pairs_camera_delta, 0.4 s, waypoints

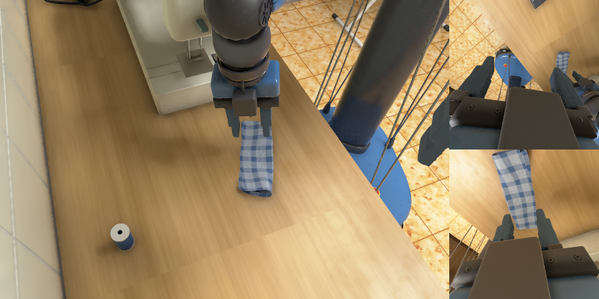R 44 -39 596, 13 58 81, -99 0 16, 40. L 215 13 275, -3 57 82, -92 -34 21, 94. Camera 535, 3 -57 -82

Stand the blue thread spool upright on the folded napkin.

R: position x=+22 y=-26 z=+2 rotation rx=+0.8 ry=-7.2 rz=+5.1 grip=+4 | L: position x=+1 y=-1 z=+0 rotation rx=-0.1 ry=-0.1 rz=+0.0
